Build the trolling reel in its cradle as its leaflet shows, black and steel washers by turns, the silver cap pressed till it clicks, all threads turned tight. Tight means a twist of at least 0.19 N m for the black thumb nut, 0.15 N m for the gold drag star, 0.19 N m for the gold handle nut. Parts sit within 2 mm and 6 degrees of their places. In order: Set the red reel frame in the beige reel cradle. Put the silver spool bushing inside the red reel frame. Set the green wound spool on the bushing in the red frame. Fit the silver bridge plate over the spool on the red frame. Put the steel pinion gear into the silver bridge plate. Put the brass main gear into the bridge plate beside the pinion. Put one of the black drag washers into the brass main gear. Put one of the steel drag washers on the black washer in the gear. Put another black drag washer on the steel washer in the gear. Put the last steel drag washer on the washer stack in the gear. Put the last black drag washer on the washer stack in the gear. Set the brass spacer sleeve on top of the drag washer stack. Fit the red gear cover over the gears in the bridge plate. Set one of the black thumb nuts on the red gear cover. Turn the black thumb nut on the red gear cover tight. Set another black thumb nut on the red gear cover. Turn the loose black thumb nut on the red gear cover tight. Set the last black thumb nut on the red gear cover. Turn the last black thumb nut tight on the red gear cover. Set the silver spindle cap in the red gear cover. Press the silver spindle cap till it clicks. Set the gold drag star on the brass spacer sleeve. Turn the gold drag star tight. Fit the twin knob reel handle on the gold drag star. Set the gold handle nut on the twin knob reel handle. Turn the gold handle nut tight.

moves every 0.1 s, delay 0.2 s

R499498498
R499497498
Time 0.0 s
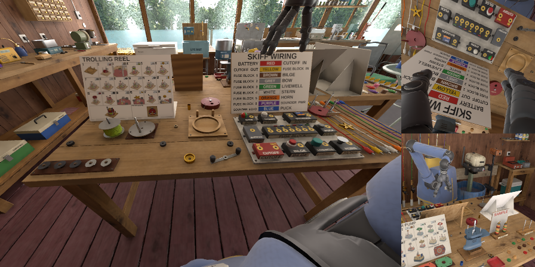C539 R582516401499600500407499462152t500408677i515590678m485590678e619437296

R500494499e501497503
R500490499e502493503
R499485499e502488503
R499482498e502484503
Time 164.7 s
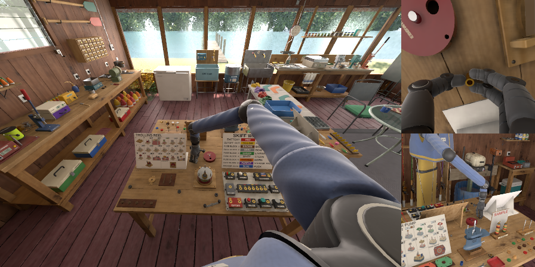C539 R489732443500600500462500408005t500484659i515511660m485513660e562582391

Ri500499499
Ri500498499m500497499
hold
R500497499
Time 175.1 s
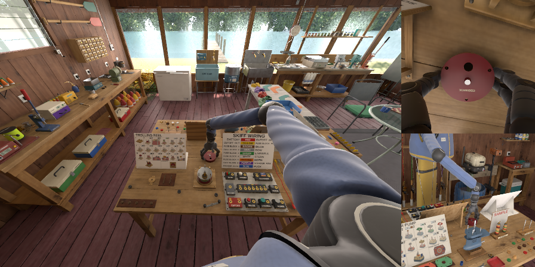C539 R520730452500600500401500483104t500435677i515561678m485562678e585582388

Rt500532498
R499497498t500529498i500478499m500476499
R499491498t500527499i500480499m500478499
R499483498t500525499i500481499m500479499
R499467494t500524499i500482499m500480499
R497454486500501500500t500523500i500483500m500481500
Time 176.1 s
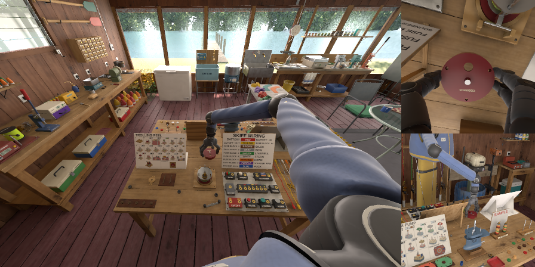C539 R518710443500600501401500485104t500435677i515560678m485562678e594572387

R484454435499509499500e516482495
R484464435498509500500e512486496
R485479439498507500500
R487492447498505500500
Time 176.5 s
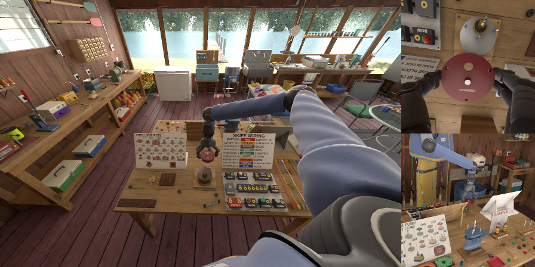C539 R512690418500600502400500497104t500435677i515560678m485562678e605562384

R491501463
R494506480
R497516492
R499525496499501500500
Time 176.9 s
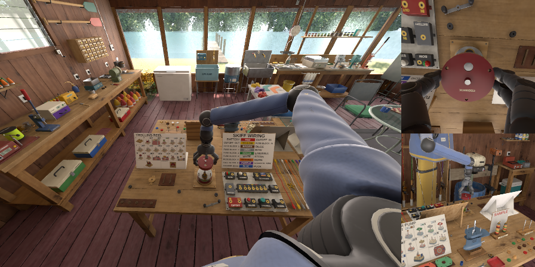C539 R509687399500600501400500503104t500435677i515560678m485562678e607561384

R500523498e495511501
R500516498500500500500e496506501
R499508499e498506500
R499506498
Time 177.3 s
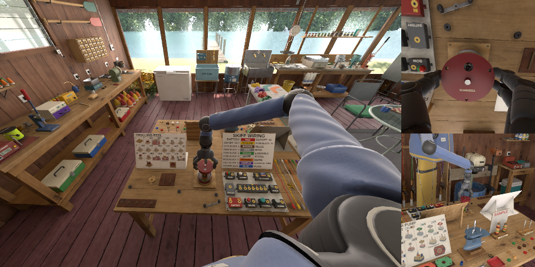C539 R508696398500600500400500504104t500435677i515560678m485562678e605566384

R500504499
R500504498
R500502498
R499501499
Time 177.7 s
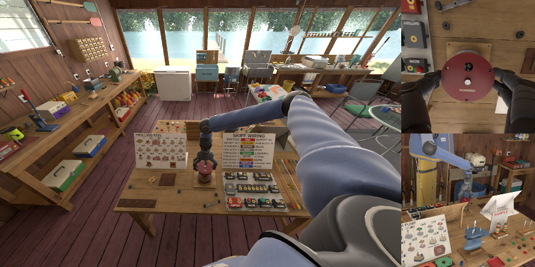C539 R508699398500600500400500503104t500435677i515560678m485562678e605568384

hold
hold
hold
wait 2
R499499498
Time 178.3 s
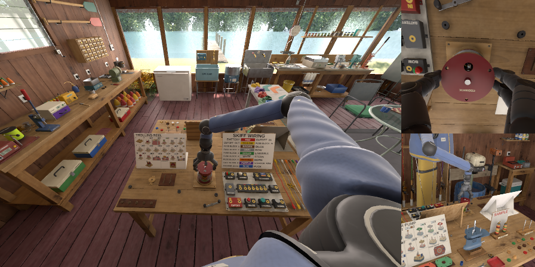C539 R508700398500600500400500503104t500435677i515560678m485562678e605569384

R498499496
R498501496
R498502497
R499504499
R500504499
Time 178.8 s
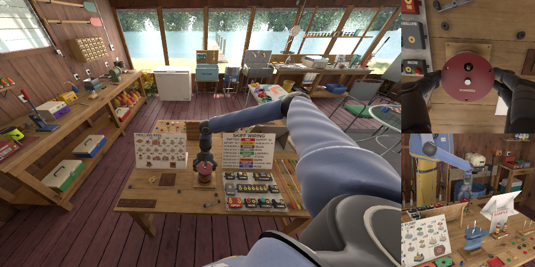C539 R508701398500600500400500503104t500435677i515560678m485562678e604569384

R500504499
R499504498
R499504498
R500504498
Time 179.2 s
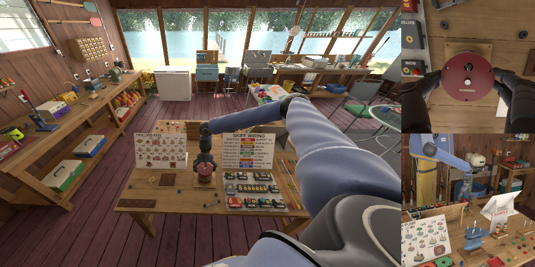C539 R508703398500600500400500503104t500435677i515560678m485562678e604570384

R500503498
R500503499
R499504499
R499504499
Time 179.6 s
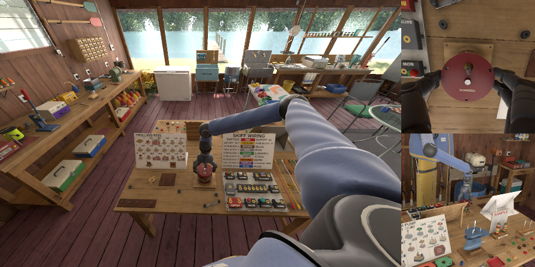C539 R508706397500600500400500503104t500435677i515560678m485562678e604572384

R499504499
R500503499
R500504498
R500504498
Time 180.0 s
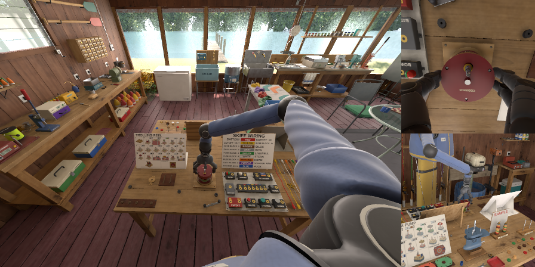C539 R508708398500600500400500503104t500435677i515560678m485562678e603573384

R499504498
R499504498e497500501
Re497500501
R499498499
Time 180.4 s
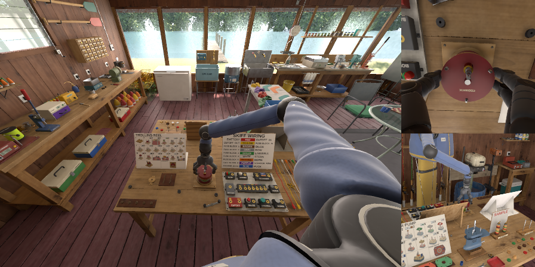C539 R508710397500600500400500503104t500435677i515560678m485562678e603575384

R500498499
hold
R500499498
hold
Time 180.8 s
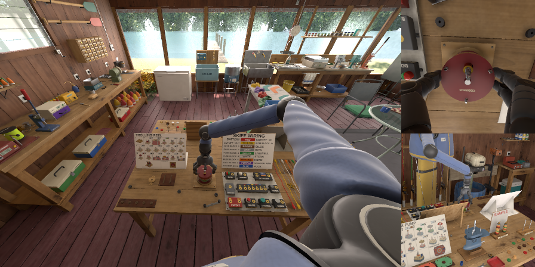C539 R508710398500600500400500503104t500435677i515560678m485562678e602574385

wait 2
R500498499t500520500i500485500m500484500
Rt500508500i500494500m500493500
R500497499t500499500i500501500m500501500
Rt500498500i500502500m500502500
R499496498t500497500i500503500m500503500
R499495498t500497500i500504500m500504500
R499490499t500494500i500507500m500507500
